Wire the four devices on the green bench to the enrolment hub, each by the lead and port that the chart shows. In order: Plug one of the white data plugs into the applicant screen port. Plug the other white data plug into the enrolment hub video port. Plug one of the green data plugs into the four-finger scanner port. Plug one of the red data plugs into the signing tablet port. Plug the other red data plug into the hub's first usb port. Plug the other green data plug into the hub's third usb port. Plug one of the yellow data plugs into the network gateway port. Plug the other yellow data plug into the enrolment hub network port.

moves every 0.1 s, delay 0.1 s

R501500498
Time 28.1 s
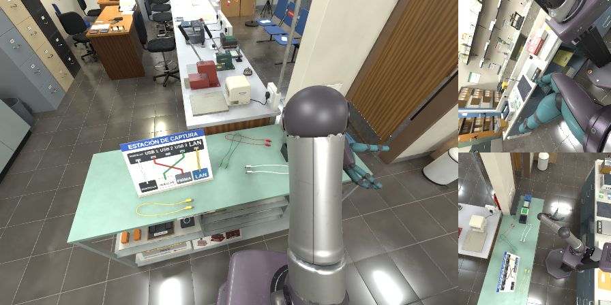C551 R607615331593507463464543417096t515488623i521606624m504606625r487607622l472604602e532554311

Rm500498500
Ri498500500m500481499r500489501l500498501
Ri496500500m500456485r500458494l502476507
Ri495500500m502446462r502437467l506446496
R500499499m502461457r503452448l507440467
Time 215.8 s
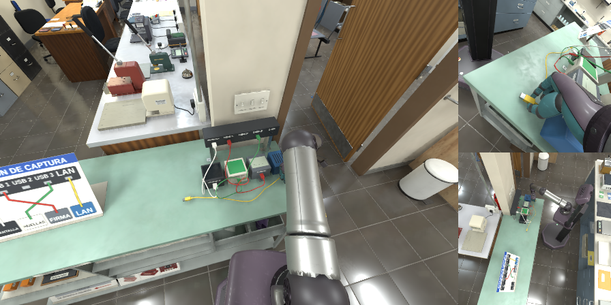C551 R571709375504600492412500452004t515532625i516559627m506544574r490540566l479539559e547605341

Rt502524490i504476489r500500497
Rt503527489i505474488m500500497l500500497
Ri505474488m500500497r500500497
Rt504526489i504473487m500500497r500500497l501501497
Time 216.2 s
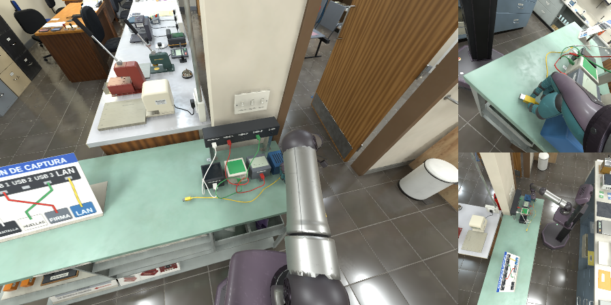C551 R571709375504600492412500452002t514534624i517558626m506544571r490540563l479539557e547605341

Rm500500497r500500497
Rm500500497r500500497l500501498
hold
Rm500500497r499500497l500500498
hold
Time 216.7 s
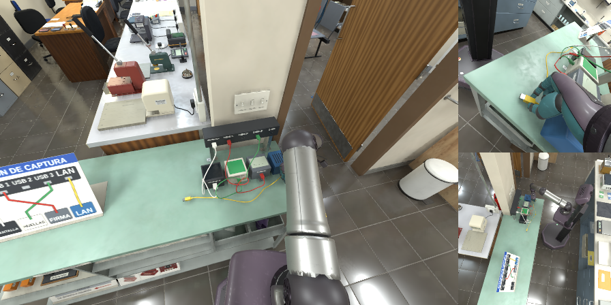C551 R571709375504600492412500452002t514534624i516558626m506544567r491540559l479540554e547605341

R502494495500499500500t505526489m500500497r500501498l500501498
R506485489500498500500
R508480485500492500500
R507482484500481500500m500501499r499501499
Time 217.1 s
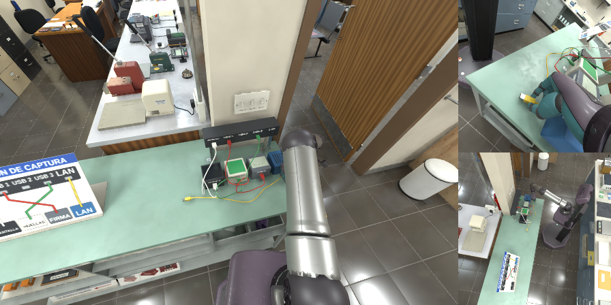C551 R572708373504600492413500451002t515534624i516558626m507544564r490541557l478541551e547604340

R505488486500471500500
R503492489500464500500
R503494490500460500500r500502499
R502495491500459500500
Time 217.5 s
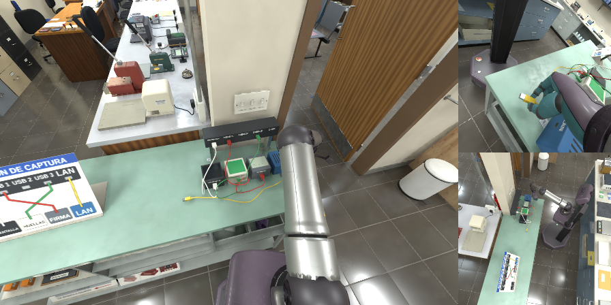C551 R574703369506600494430500429002t515534624i516558626m507545563r490542556l478541551e542600340

R502496492500458499500e457505499
R502496493499458499500e446514498
R501496494499458499500e441516495
R500496495499459499500e441516491
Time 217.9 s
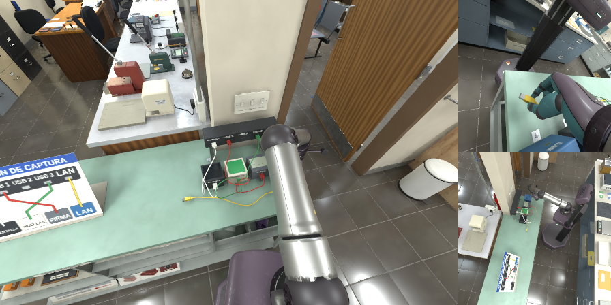C551 R575701367508600498472501404002t515534624i516558626m507545563r490543556l478541551e529600339

R500496496500459500500e441517487
R500497496500458500500e443516484
R500497498500458500500e447513481
R500497499500458499500e451511479
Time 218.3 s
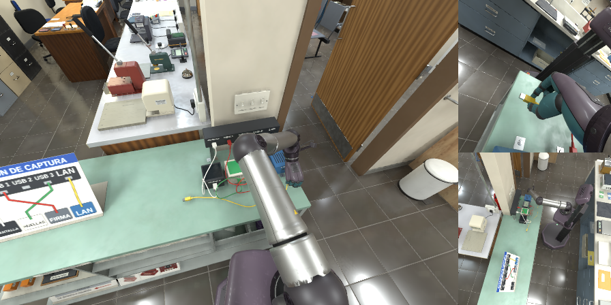C551 R575700365508600502520500402002t515534624i516558626m507545563r490543556l478541551e509606335

R500498500500459499500e454509477
R499498500500459499500
R498498501500459500500e464501477
R498498501500458500500
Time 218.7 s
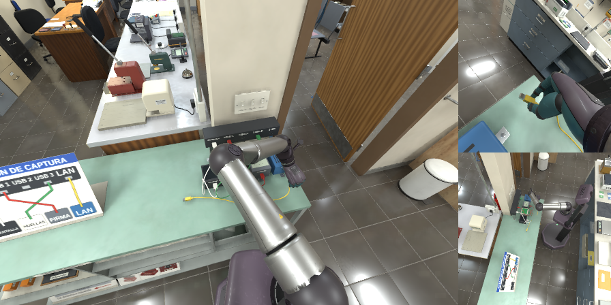C551 R575700366507600506564500423002t515534624i516558626m507545563r490543556l478541551e494608328

R497497502500458499500e474493479
R496497503500458499500
R495497505500459498500
R494498506500459498500e494476488
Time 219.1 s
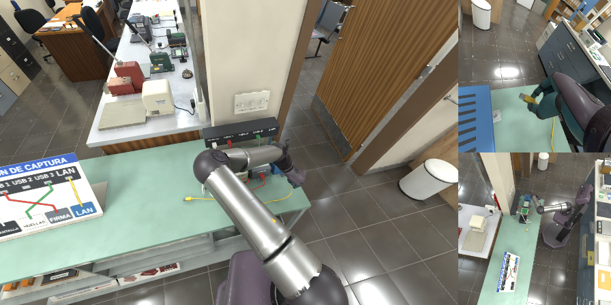C551 R573699367503600508593500463002t515534624i516558626m507545563r490543556l478541551e485605321

R494499508500463498500e499478492
R493500511500470499500e504481497
R493501516500479499500e507490502
R494503520
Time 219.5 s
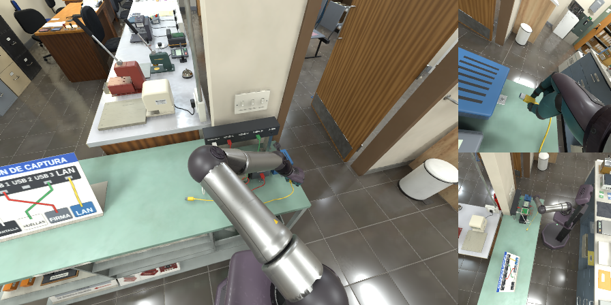C551 R571699370501600509600498507002t515534624i516558626m507545563r490543556l478541551e485597318

R495503519
hold
hold
hold
